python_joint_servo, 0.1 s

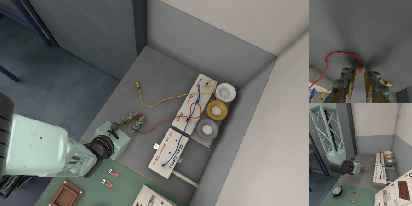R joints 56 59 122 132 51 -1, 633 -541 27, 76 -9 -64, 12 99 0, 20. Torso joints 197. Base. Camera 443 -705 969, 30 13 -94, 51 -86 4
arm.servo_j([0.975, 1.038, 2.127, 2.301, 0.888, -0.021])
arm.gripper.move(0.020)
torso.move(0.197)
base.move(0.000, 0.000, 0.000)

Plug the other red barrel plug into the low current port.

arm.servo_j([0.974, 1.038, 2.126, 2.300, 0.884, -0.018])
arm.gripper.move(0.001)
